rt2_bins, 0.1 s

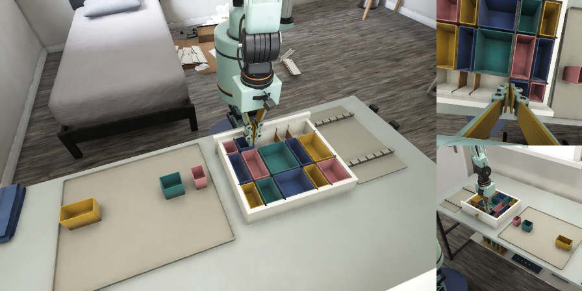R 523 -194 82, 0 -1 -100, -3 -100 1, 2. Camera 1055 -462 713, -64 18 -75, 32 95 -5

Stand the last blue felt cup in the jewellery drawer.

0 128 128 126 128 128 128 230
